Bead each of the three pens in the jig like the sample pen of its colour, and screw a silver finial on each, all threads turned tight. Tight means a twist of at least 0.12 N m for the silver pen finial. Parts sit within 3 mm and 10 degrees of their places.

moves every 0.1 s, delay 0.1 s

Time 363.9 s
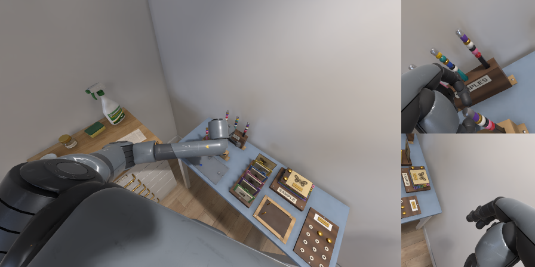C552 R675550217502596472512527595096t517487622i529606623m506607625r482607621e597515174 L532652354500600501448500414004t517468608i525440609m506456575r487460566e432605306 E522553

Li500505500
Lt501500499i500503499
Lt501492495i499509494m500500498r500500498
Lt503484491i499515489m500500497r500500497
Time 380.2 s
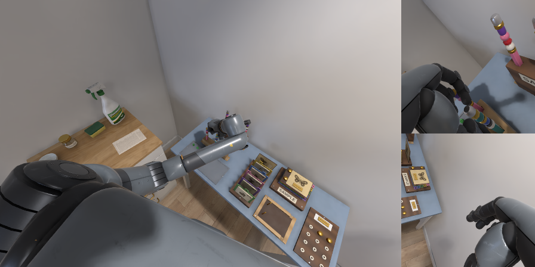C552 R675550217502596472512527595096t517487622i529606623m506607625r482607621e597515175 L520651363500600500552500415010t517472608i526435609m506456575r487460566e458616292 E522553

L500500503
Li500505500
Li500505500
Li500505500
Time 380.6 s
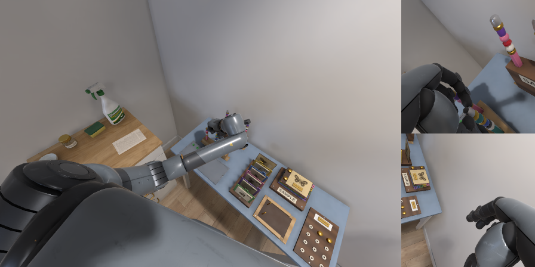C552 R675550217502596472512527595096t517487622i529606623m506607625r482607621e597515175 L520651364499600500552500415003t517468608i525441609m506456575r487460566e458616293 E522553

Lt500500499i500502499
L499500500500504500500t501497497i500503497m500500497r500500497e492499503
L498500499500511500500t501494496i500505496e481499504
L498500499500524500500m500500497r500500497
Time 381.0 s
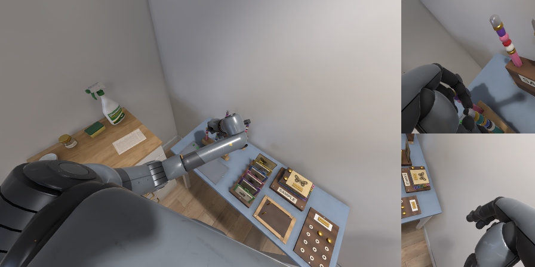C552 R675550217501596472512527595096t517487622i529606623m506607625r482607621e597515175 L519651364499600500548500412002t517468607i525443608m506456573r487460565e454615294 E522553

L498500500499539500500t501492498i500507497m500500497r500500497
L500500501499549500500t501493498m500500497r500500497e451493507
L501500501500552499500m500500497r500500497
L501500501500552499500m500500497r500500497
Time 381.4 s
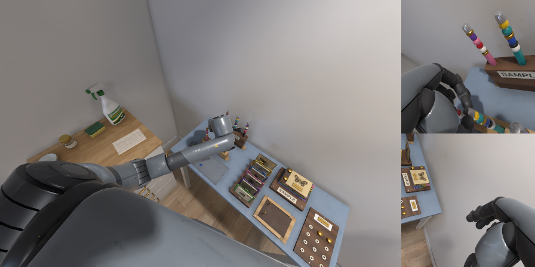C552 R675550217502596472512527596096t517487622i529606623m506607625r482607621e597515175 L520651364499600500490500401001t517467607i525443609m506456569r487460561e436613296 E522553

L502500501499552500500
L502500501499552500500m500500497r500499498e468468526
L502500501499552499500
L501500501499551499500
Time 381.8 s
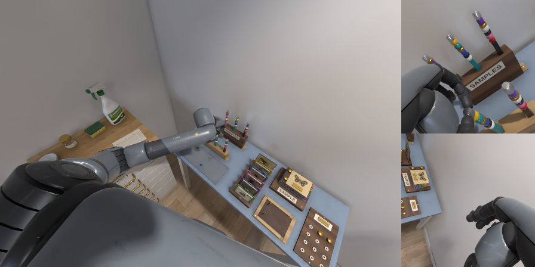C552 R675550217501596472512527595096t517487622i529606623m506607625r482607621e597515175 L520651364498600500423499436001t517467607i525443609m506456566r487459558e423600306 E522553

L501500501499550500500m500499498r500499499
L501500500499550500500e514474527
L502500500499551500500
L503500498499552500500
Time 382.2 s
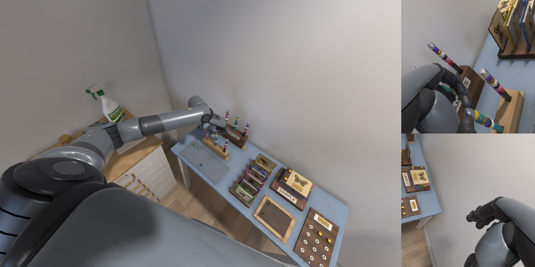C552 R675550217502596472512527595096t517487622i529606623m506607625r482607621e597515175 L521652364499600501400499506002t517467607i525443609m506455563r487458557e427589318 E522553

L502500498499552500500
L501500498499552500500
L501500498499553500500
L501499498499543501500
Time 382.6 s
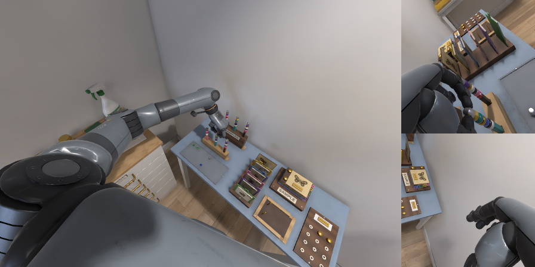C552 R675550217502596472512527595096t517487622i529606623m506607625r482607621e597515174 L521652363501600501433500574002t517467607i525443609m506455563r487458557e448584325 E522553

L500499498499522501500
hold
hold
hold
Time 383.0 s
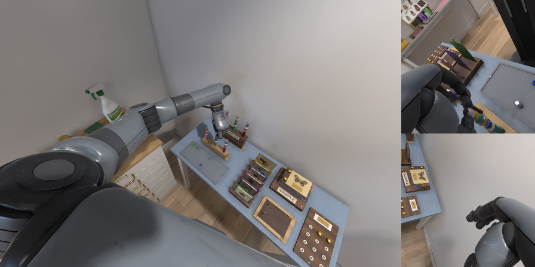C552 R675550217501596472512527595096t517487622i529606623m506607625r482607621e597515174 L521652362501600500457500590002t517467607i525443609m506455563r487458557e454582326 E522553

hold
hold
Lt501494498i500506497
L501500500501499500500t501498499i500502499
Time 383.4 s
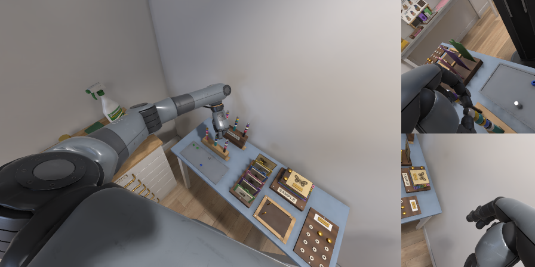C552 R675550217502596472512527595096t517487622i529606623m506607625r482607621e597515174 L521651362500600500457500590002t517467607i525443609m506455563r487458557e454582326 E522553

L500500502501497500500t500501500i500499500
L499500503500493500500t500501500
L499500503500476500500t500502500i500498500
L499500502500457500500t500502500i500498500
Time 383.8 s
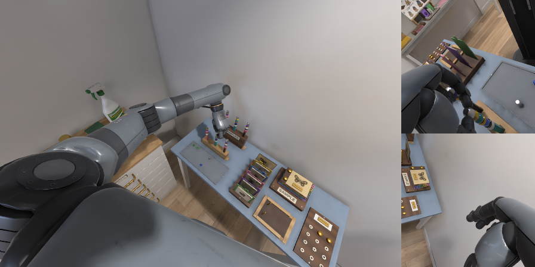C552 R675550217502596472512527595096t517487622i529606623m506607625r482607621e597515174 L522651363500600501449499586004t517469607i525442609m506455563r487458557e450584326 E522553

L497500501500448500500t500505500i500494500m500500501r500500501e443511487
L496499500500447499500m500501505r500501505
L497500500500447499500t500501500m500502507r500502506
L499500500500448499500m500501508r500502506e465518474
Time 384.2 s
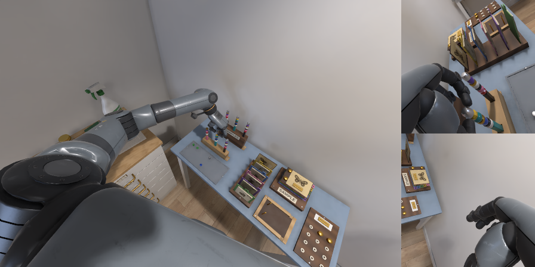C552 R675550217502596472512527595096t517487622i529606623m506607625r482607621e598515175 L521651364498600500404498527011t517473607i525436609m506456566r487459560e428587319 E522553

L500500499501449499500m500500506r500501505e477528469
L500499498501449499500
L499499498501448499500m500500502
L499500499501447499500
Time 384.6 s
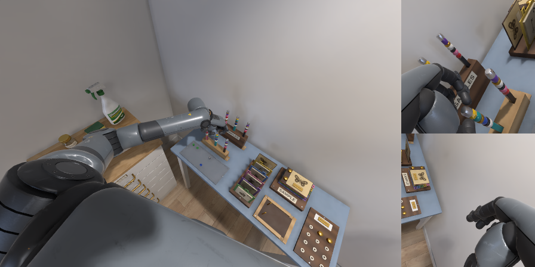C552 R675550217501596472512527595096t517487622i529606623m506607625r482607621e597515175 L520651364499600499412498453010t517472607i526436609m506456574r487460566e422600307 E522553

L499500499501446499500m500500501
L499500499501445500500
L500500499501445501500
L501500498501446501500
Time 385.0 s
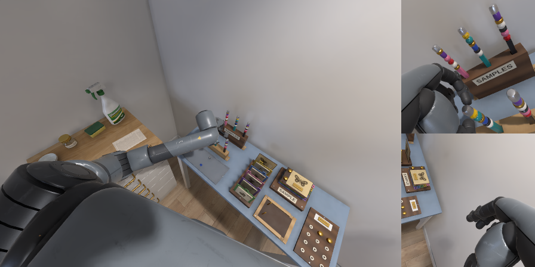C552 R675550217502596472512527595096t517487622i529606623m506607625r482607621e597515175 L520651363500600499472499404010t517472607i526436609m506456575r487460566e436613296 E522553

L500499498501446501500
L499500499500447501500e551501499
L500500499500464501500
L500499500501485501500
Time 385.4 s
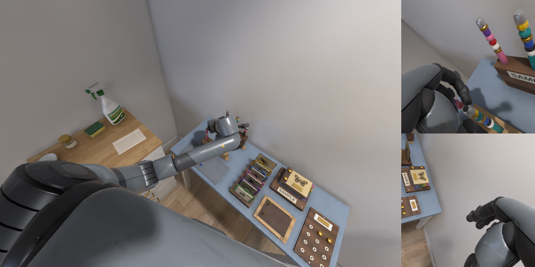C552 R675550217502596472512527595096t517487622i529606623m506607625r482607621e597515175 L519651363501600499546499411010t517472607i526436609m506456575r487460566e455615294 E522553

hold
hold
L500500499
hold
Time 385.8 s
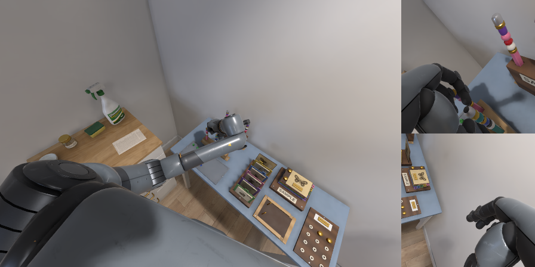C552 R675550217502596472512527595096t517487622i529606623m506607625r482607621e597515175 L520651363500600500552500415010t517472607i526436609m506456575r487460566e457615294 E522553

hold
hold
hold
hold
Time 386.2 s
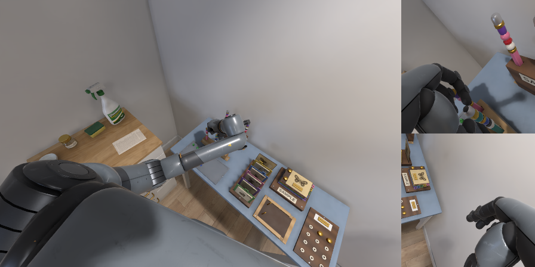C552 R675550217502596472512527595096t517487622i529606623m506607625r482607621e597515174 L519651363500600500552500415010t517472607i526436609m506456575r487460566e456615294 E522553

L501500501
L502500502
hold
hold
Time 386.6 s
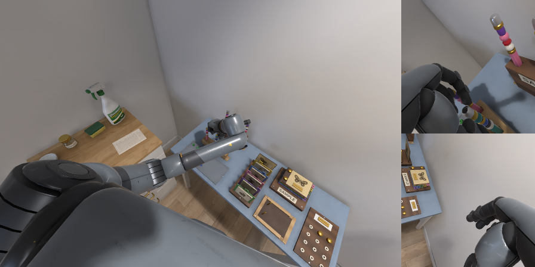C552 R675550217502596472512527595096t517487622i529606623m506607625r482607621e597515175 L520651363500600500552500415010t517472607i526436609m506456575r487460566e457615294 E522553

hold
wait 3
L499499500
hold
hold
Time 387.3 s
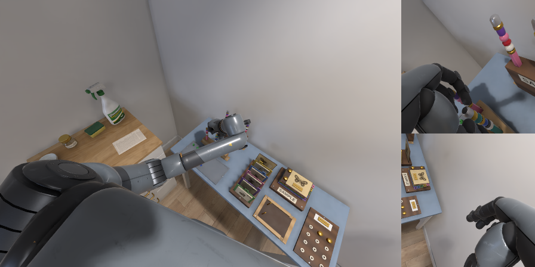C552 R675550217502596472512527595096t517487622i529606623m506607625r482607621e597515174 L520651363500600500552500415010t517472607i526436609m506456575r487460566e457615294 E522553

hold
L499500501t500495500i499505500
hold
Li499505500
Li499505500
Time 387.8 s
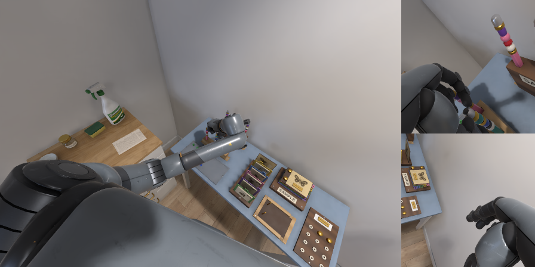C552 R675550217502596472512527595096t517487622i529606623m506607625r482607621e597515175 L520651364500600500552500415003t517468607i525440609m506456575r487460566e457615294 E522553

Lt501502500i500503500
L500500500500501500500t501501499i500502498m500500499
L499500499500508500500t501497498i500504497m500500497r500499498
L498500498500517500500t501493497i500505496r500500497
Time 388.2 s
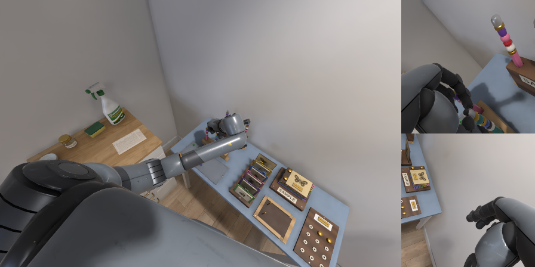C552 R675550217502596472512527595096t517487622i529606623m506607625r482607621e597515175 L520651364500600500550500414003t517469607i525443609m506456574r487460566e455615294 E522553

L498500499500532500500m500500497r500500497e464499503
L499500501500545500500t501492498i500507498m500500497r500500497
L499500502500551500500m500500497r500500497
L501501501499552500500m500500497r500500497e454483512
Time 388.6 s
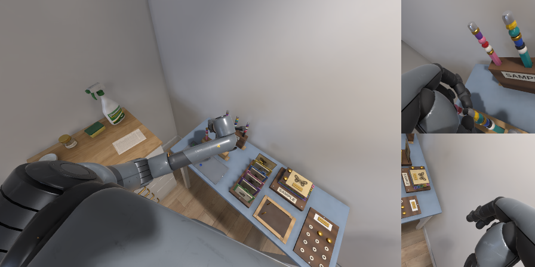C552 R675550217501596472512527595096t517487622i529606623m506607625r482607621e597515175 L519651364499600500500500400001t517467607i525443609m506456570r487460562e438613296 E522553

L502501501499552500500t501493497i500507496m500500497r500500497
L502500501500552500500
L502500501500552499500m500500497r500499498
L501500500499552499500
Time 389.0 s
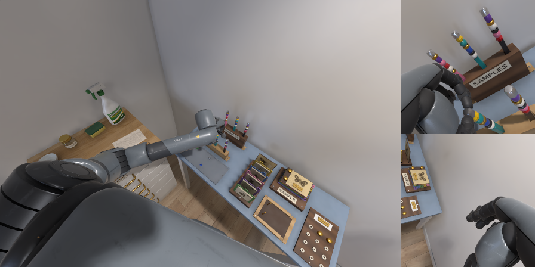C552 R675550217501596472512527595096t517487622i529606623m506607625r482607621e597515175 L520651364498600501430499429001t517467607i525443609m506456567r487460559e423602305 E522553

L501500500499551500500
L501500501499550500500m500499498r500499499
L501500501499550500500
L501500500499551500500
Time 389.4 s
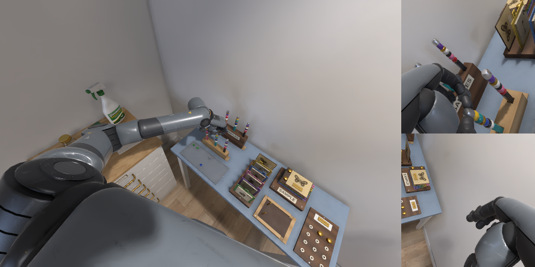C552 R675550217502596472512527595096t517487622i529606623m506607625r482607621e597515175 L521652364499600501400499497002t517467607i525443609m506456564r487458557e425588318 E522553

L502500498499552500500
L502500498499552500500
L501500498499552501500
L501499497499550501500
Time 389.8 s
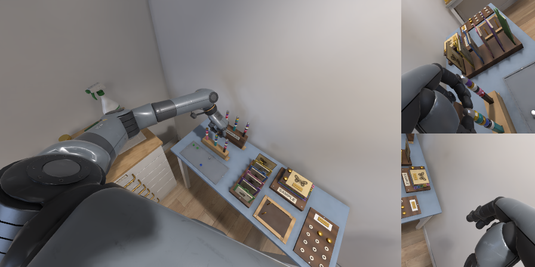C552 R675550217502596472512527595096t517487622i529606623m506607625r482607621e597515174 L521652363501600501426499567002t517467607i525443609m506455563r487458557e444584325 E522553

L501499498499534501500
L500499499
hold
hold
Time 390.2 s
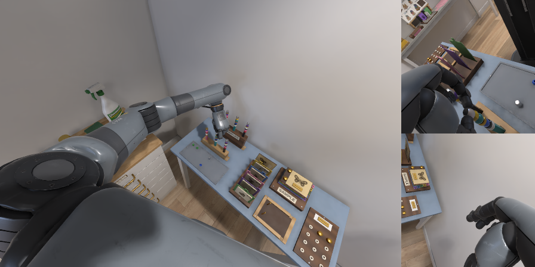C552 R675550217501596472512527595096t517487622i529606623m506607625r482607621e597515174 L521651363500600500457500590002t517467607i525443609m506455563r487458557e453582327 E522553

hold
hold
hold
L501499500
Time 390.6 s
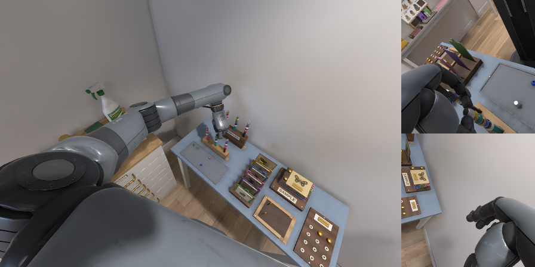C552 R675550217502596472512527595096t517487622i529606623m506607625r482607621e597515174 L521651363500600500457500590002t517467607i525443609m506455563r487458557e454582327 E522553

hold
hold
L500500500
hold
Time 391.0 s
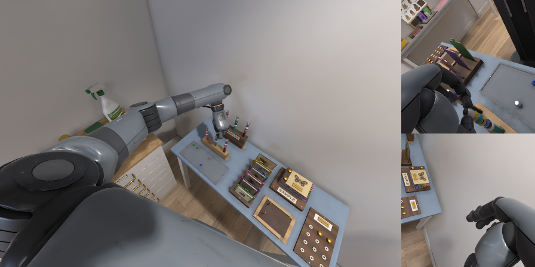C552 R675550217502596472512527595096t517487622i529606623m506607625r482607621e597515174 L522651363500600500457500590002t517467607i525443609m506455563r487458557e454581327 E522553

Lt501496499i500504498
L500500500500499500500t500499500i500501500
L500500501500498500500t500501500i500499500
L500500502500497500500t500502500i500498500
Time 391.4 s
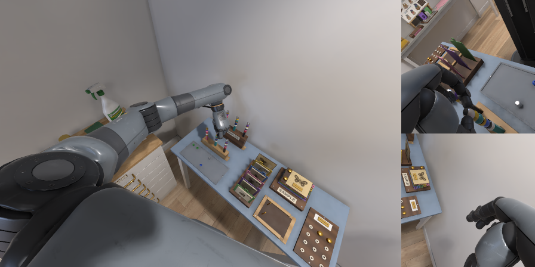C552 R675550217502596472512527595096t517487622i529606623m506607625r482607621e597515175 L522651363500600500456500590003t516468607i525443609m506455563r487458557e454582327 E522553

L500500503500488500500t500502500i500498500
L500500502500468500500t500503500i500497500
L499500501501453500500t501504500i501494500m500501504r500501503
L496500501501447499500t501502500m500501507r500501505
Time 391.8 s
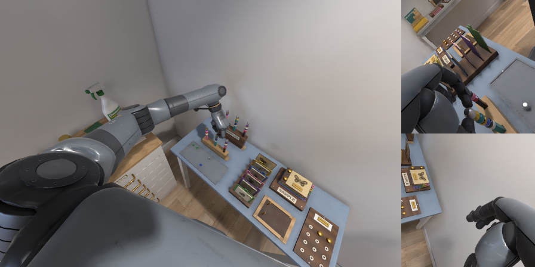C552 R675550217501596472512527595096t517487622i529606623m506607625r482607621e597515174 L522652364499600501423499564008t517471607i525438609m506456564r487458558e441585324 E522553

L496499501500446499500m500501508r500502506e448507483
L498500500500447499500m500500506r500501506e457508481
L500500499500449499500m500500504e469520474
L500500498501451499500m500500503r500500503
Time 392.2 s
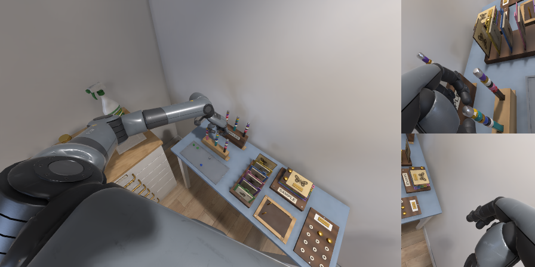C552 R675550217502596472512527595096t517487622i529606623m506607625r482607621e597515175 L521651364498600500400498491010t517472607i526435609m506457573r487460565e424590316 E522553

L500499498501451499500e492532469
L500499498501449499500
L499500499501447499500
L499500499501446500500
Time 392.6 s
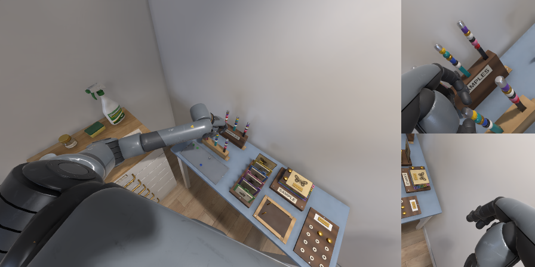C552 R675550217502596472512527595096t517487622i529606623m506607625r482607621e597515175 L521651364500600499434499425010t517472607i526435609m506457575r487460567e425605303 E522553

L500500498501446500500
L500500499501446501500
L500501498501446501500e550514490
L500500499500446501500
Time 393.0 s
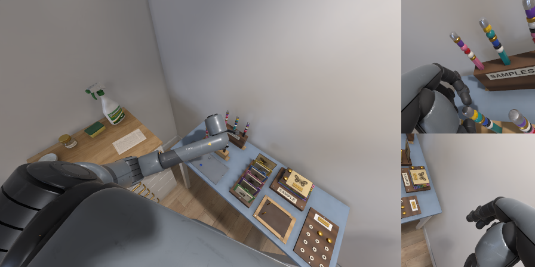C552 R675550217502596472512527595096t517487622i529606623m506607625r482607621e597515175 L520651363501600499508499400010t517472607i526435609m506457575r487460567e443615295 E522553

L500500499500451501500e549500501
L501499498500470501500
L500499499
hold
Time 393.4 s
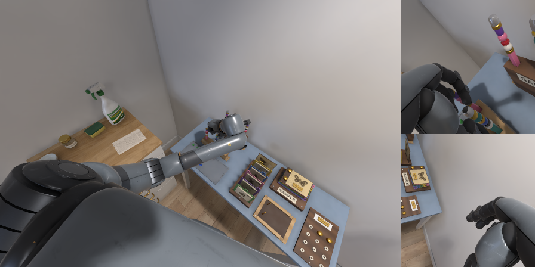C552 R675550217501596472512527595096t517487622i529606623m506607625r482607621e597515174 L520651363500600499552499415010t517472607i526435609m506457575r487460567e456615295 E522553

hold
hold
Li500501499
L500500502t500495500i500506499
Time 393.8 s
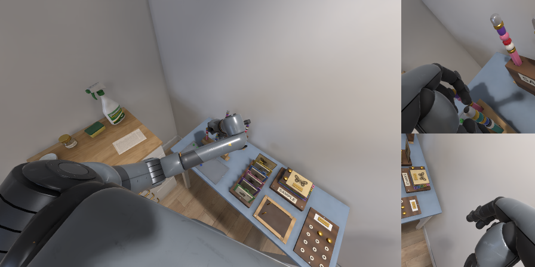C552 R675550217502596472512527595096t517487622i529606623m506607625r482607621e597515175 L520651363500600499552499414010t517472607i526435609m506457575r487460567e456615295 E522553

L499500503
Li500505500
Li500504500
Lt500504500i500500501
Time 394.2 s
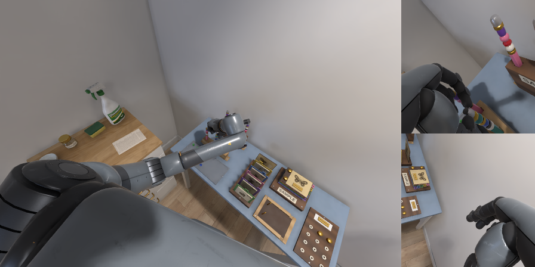C552 R675550217502596472512527595096t517487622i529606623m506607625r482607621e597515174 L520651364500600499552499414002t517468608i525442609m506457575r487460567e456614295 E522553

L500500500500501500500t500501499i500502499m500500499r500500499
L499501499500507500500t501496498i500504497m500500497r500500497
L498501498500517500500t501492497i499508496
L498500500500532500500m500500497r500500497e464498503
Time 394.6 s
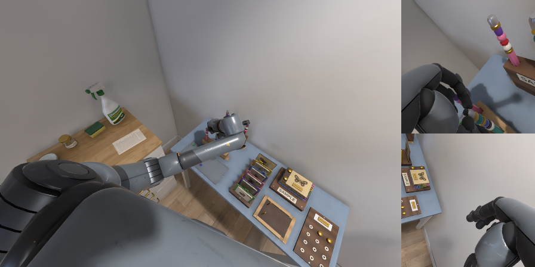C552 R675550217501596472512527595096t517487622i529606623m506607625r482607621e597515174 L519651363500600499541499409002t518468607i525443608m506457572r487460564e452615295 E522553

L499500502500545500500m500500497r500500497
L500500502500551500500t501493498m500500497r500500497
L501500501500552500500m500500497r500500497e453483512
L502500501500552499500m500500497r500500497
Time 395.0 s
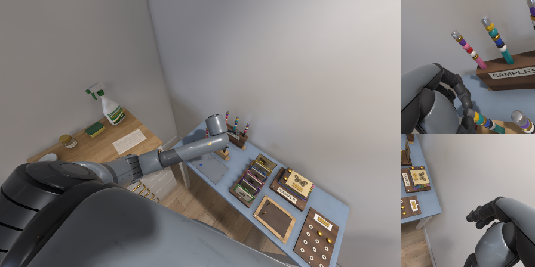C552 R675550217502596472512527596096t517487622i529606623m506607625r482607621e597515175 L520651364499600500471500404002t517468607i525443608m506457569r487460560e433610299 E522553

L502501501499552499500
L502501500499552500500m500500497r500499498
L502500500499552500500
L501500501499551499500
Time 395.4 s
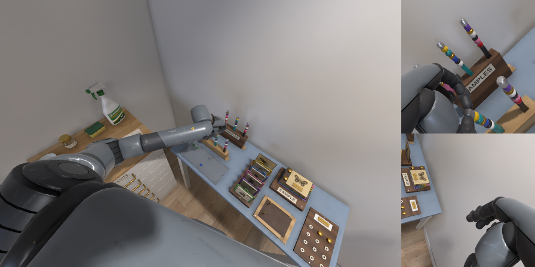C552 R675550217502596472512527595096t517487622i529606623m506607625r482607621e597515175 L521651364498600501412499452002t517468607i525443608m506456565r487459558e422596310 E522553

L501501501499549500500m500499499r500499499
L501501500499549500500
L502500499499550500500
L502500498499551500500
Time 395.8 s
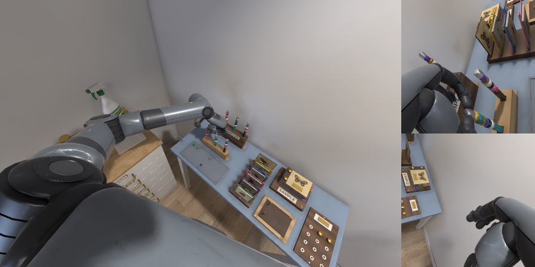C552 R675550217502596472512527595096t517487622i529606623m506607625r482607621e597515175 L521651364499600501403499524002t517468607i525444608m506456564r487458557e428586321 E522553

L502500498499552500500
L501500498499552500500
L501500498499551501500
L501500498499535501500
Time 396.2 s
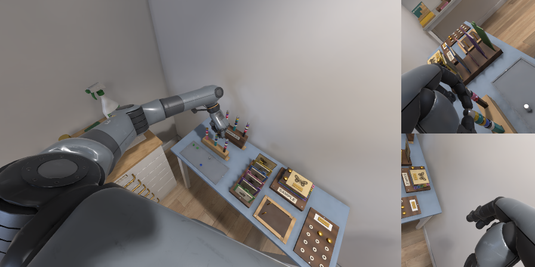C552 R675550217502596472512527595096t517487622i529606623m506607625r482607621e597515174 L521651363501600501446500584002t517468607i525444608m506456564r487458557e449582326 E522553

L501500499499515501500
hold
hold
hold
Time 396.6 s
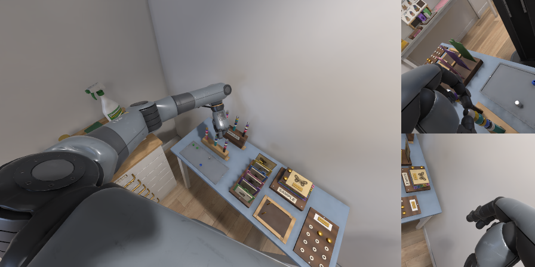C552 R675550217502596472512527595096t517487622i529606623m506607625r482607621e597515175 L522651363500600500458500591002t517468607i525443608m506456564r487458557e455581327 E522553

L500500500
hold
Lt501496498i500504498r500499500
L500500500500499500500t500499500i500501500r500499500
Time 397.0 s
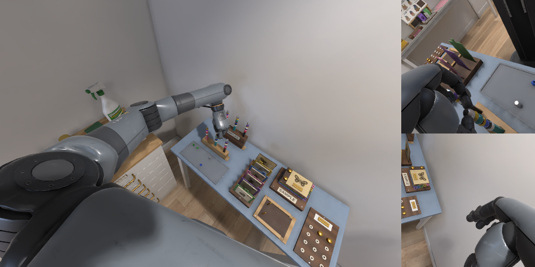C552 R675550217502596472512527595096t517487622i529606623m506607625r482607621e597515175 L522651363500600500458500591002t517468607i525443608m506456564r487458557e454581327 E522553

L499500501501498500500t500501500i500499500r500501500
L500500502501497500500t500502500i500498500r500501500
L500501503500489500500t500502500i500498500
L500501503500470500500t500503500i500497500
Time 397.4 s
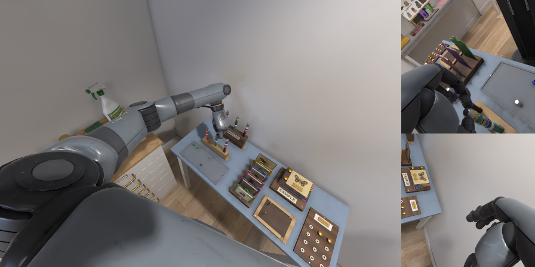C552 R675550217502596472512527595096t517487622i529606623m506607625r482607621e597515175 L522651363500600501450499587005t517470607i525441609m506456564r487458557e452582327 E522553

L498500503500454500500t500503500i500496500m500500501
L497499502500447499500t500501500i500495500m500501505r500501505e444508487
L497499500500446499500m500501507r500502506
L498500499500449499500m500501507r500501507e457510480
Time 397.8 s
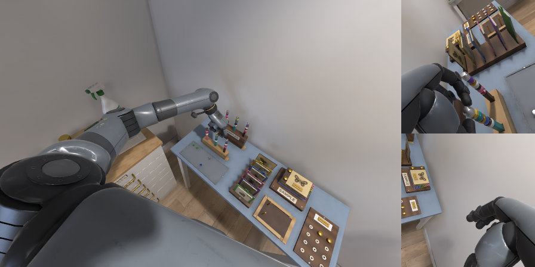C552 R675550217502596472512527595096t517487622i529606623m506607625r482607621e598515174 L521652364498600500405498531009t517472607i525436609m506457569r487460561e432585322 E522553

L499500499501451499500m500500505r500500505e468520475
L500499499501451499500m500499504
L500499499501451499500r500500502e489529471
L499499499501450499500
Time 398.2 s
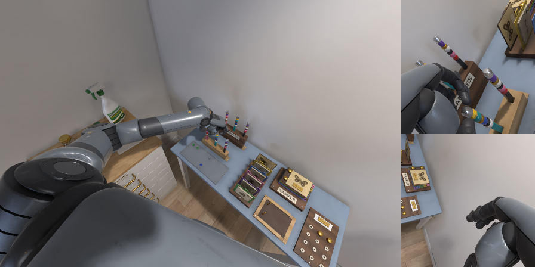C552 R675550217501596472512527595096t517487622i529606623m506607625r482607621e597515175 L520652364499600499409498459009t517472607i526436609m506456574r487460566e421595311 E522553

L499500499501448499500
L499499499501446500500
L500499499501446500500
L500500499501446501500
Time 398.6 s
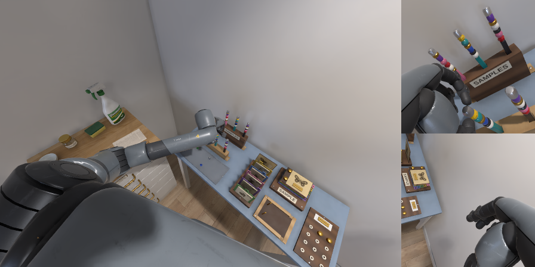C552 R675550217502596472512527595096t517487622i529606623m506607625r482607621e597515175 L520651364500600499464499407010t517472607i526436609m506456575r487460567e431610299 E522553

L500500499501446501500e549517489
L500500499501445501500
L500500499501448501500e552503499
L500500498500466501500
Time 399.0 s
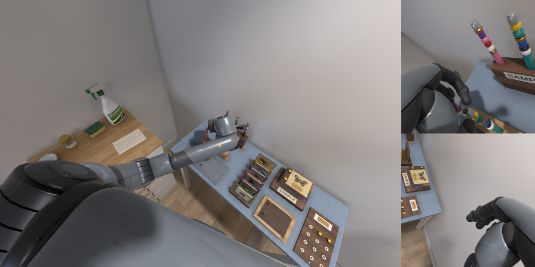C552 R675550217502596472512527595096t517487622i529606623m506607625r482607621e597515175 L520652363501600499542499409010t517472607i526436609m506456575r487460567e452615295 E522553

hold
L500499500500498501500
hold
Lt500498500i500502500
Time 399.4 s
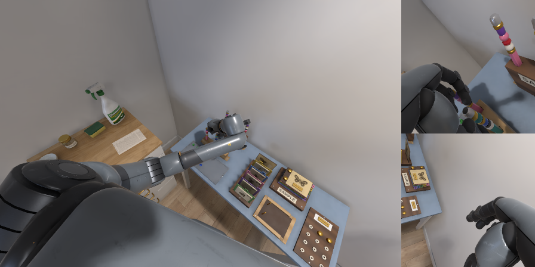C552 R675550217502596472512527595096t517487622i529606623m506607625r482607621e597515175 L520651363500600499552500415010t517472607i526436609m506456575r487460567e456614296 E522553

L500500501t500495500i499505500
L500500502
Li499505500
Li499505500
